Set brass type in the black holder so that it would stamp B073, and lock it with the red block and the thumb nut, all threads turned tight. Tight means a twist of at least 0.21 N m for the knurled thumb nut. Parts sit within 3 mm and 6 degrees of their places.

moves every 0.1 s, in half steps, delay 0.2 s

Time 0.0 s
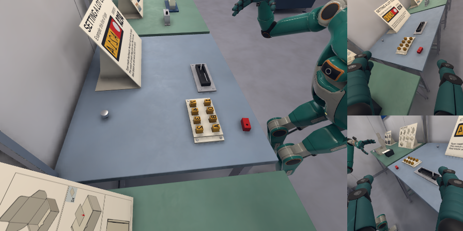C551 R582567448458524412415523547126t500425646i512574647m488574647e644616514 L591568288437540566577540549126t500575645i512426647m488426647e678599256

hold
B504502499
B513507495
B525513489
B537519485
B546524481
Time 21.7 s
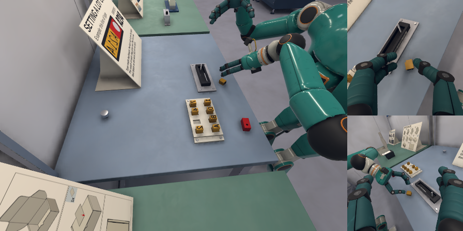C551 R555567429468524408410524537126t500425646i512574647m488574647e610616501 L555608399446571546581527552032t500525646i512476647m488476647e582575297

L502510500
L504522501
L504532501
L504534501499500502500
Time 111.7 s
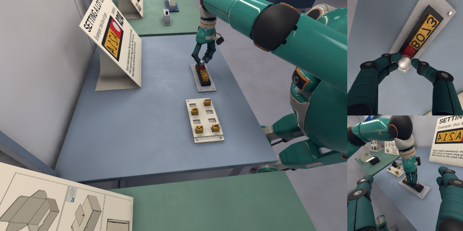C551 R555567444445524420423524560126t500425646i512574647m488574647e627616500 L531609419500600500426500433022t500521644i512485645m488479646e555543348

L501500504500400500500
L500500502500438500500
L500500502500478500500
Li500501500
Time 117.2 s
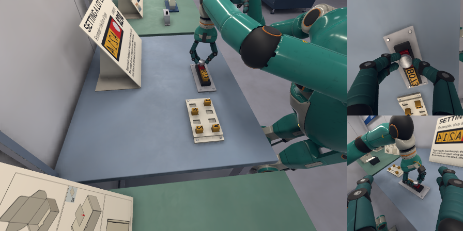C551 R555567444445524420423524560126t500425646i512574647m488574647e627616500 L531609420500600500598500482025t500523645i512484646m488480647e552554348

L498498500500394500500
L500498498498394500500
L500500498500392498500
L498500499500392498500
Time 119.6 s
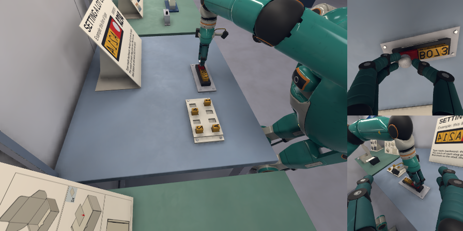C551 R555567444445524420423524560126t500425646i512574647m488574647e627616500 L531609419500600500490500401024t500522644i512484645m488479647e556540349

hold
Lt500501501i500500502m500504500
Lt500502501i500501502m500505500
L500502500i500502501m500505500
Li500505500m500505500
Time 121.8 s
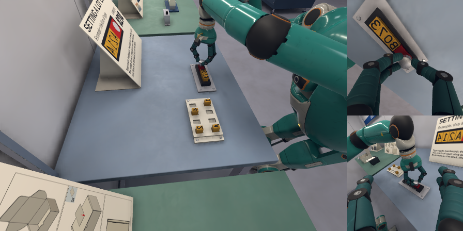C551 R555567444445524420423524560126t500425646i512574647m488574647e627616500 L531609419501600500418501558017t500520644i512488646m488484646e553548348

L499498504502606501500
L499498504502606501500
L500498502502608501500
L500498502502608501500
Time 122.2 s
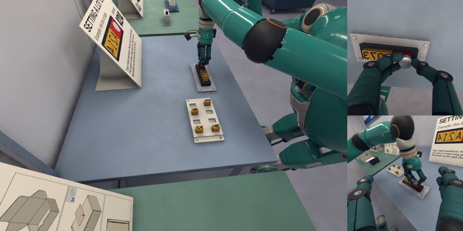C551 R555567444445524420423524560126t500425646i512574647m488574647e627616500 L530609419501600500495501600017t500520644i512488646m488484646e553551348

L500498502502606501500
L502498501502606501500
L502498501502606501500
L502498500502606500500t500475488i500518491m500523489
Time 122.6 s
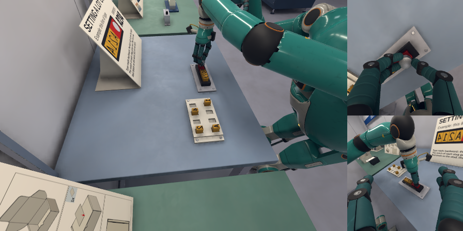C551 R555567444445524420423524560126t500425646i512574647m488574647e627616500 L530609420500600500568500573017t500520644i512488646m488485646e552553348

L502498500500606500500t500479491i500515493m500520491
L502498500500606500500t500476489i500518492m500522490
L501498498502606500500t500472487i500520491m500525489
L501498498502608500500t500477490i500516493m500521491
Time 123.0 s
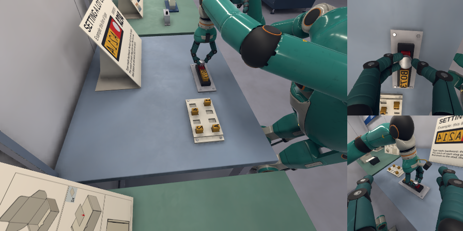C551 R555567444445524420423524560126t500425646i512574647m488574647e627616500 L531609420500600500600500501017t500521644i512488646m488485646e552554348

L501498498500608502500t500475489i500518492m500522490
L501498496500598502500t500472486i500520490m500525488
L499498496500560500500t500470485i500523489m500527487
L499498496500522498500
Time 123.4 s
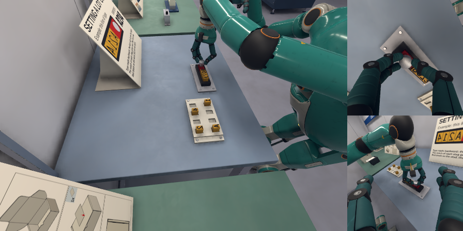C551 R555567444445524420423524560126t500425646i512574647m488574647e627616500 L531609420500600500577500436017t500521645i512488646m488485646e552556348

hold
hold
Lt500477490i500517492m500521491
L498498499498496500500t500492498i500506498m500507498
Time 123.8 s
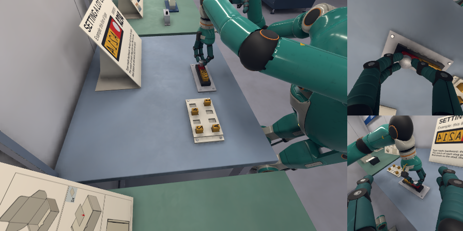C551 R555567444445524420423524560126t500425646i512574647m488574647e627616500 L531609420500600500547500412017t500520645i512488646m488485646e551556348

L498498499498490500500t500501500i500499500m500499500
L497498497500480500500t500502500i500498500m500498500
L498500499500446500500t500503500i500497500m500497500e500490500
L498500499500410498500i500498499
L498500500500394498500i500498499
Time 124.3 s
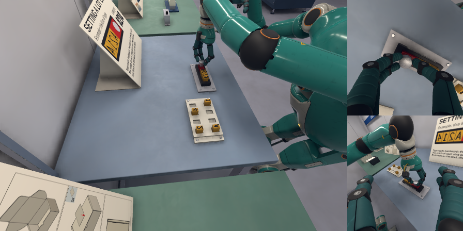C551 R555567444445524420423524560126t500425646i512574647m488574647e627616500 L531609420500600500553500415022t500523645i512486647m488482647e552556348

L498500500500394500500t500500499
L500500500498394500500t500497500m500499500
L500500500498394499500t500498500i500494501m500497500
L500500500500394498500
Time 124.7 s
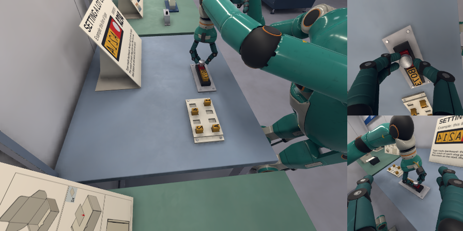C551 R555567444445524420423523560126t500425646i512574647m488574647e626616500 L531609420500600500596500473026t500524645i512483646m488481647e552554348

L498500500500392500500
L498500499500392500500i500498500
L498500499500394498500
L498500499500394498500
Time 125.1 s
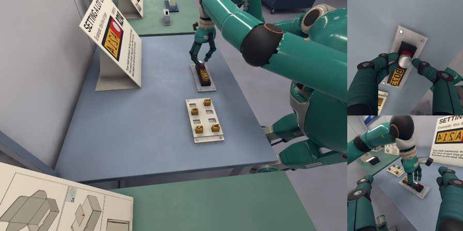C551 R555567444445524420423523560126t500425646i512574647m488574647e626616500 L531609420500600500586500551028t500523645i512478647m488478647e552553348

L500500500500392498500
L500500500500392500500e502484501
L500500498498394500500t500501500
L501500498500394498500m500499500
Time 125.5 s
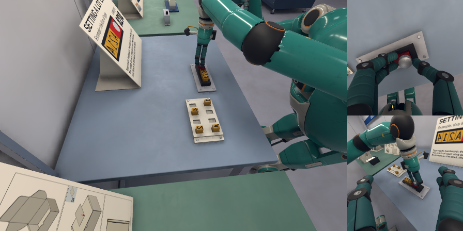C551 R555567444445524420423524560126t500425646i512574647m488574647e626616500 L530609420500600500522500597028t500523645i512477647m488478647e552552348

L501500498500394498500
L502498500500394498500
L502500500500394498500
L502500500498392499500
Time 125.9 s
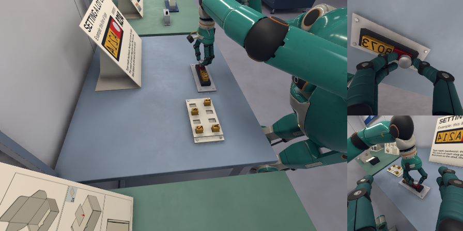C551 R555567444445524420423524560126t500425646i512574647m488574647e627616500 L530609419500600500445500584029t500524645i512477647m488477647e553549347

L500500500498392500500
L502500500500394500500
L502500500500394498500
L502500500500394498500
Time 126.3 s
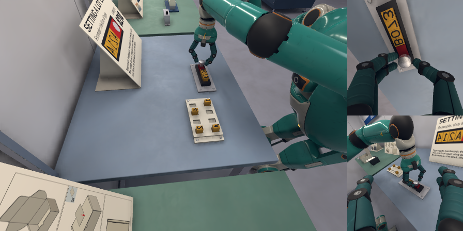C551 R555567444445524420423524560126t500425646i512574647m488574647e627616500 L531609419500600500402500518030t500524645i512477647m488477647e554547348

L502500501500394498500
L500500502500394498500e509480504
L500500502500392498500
L500500502498392499500
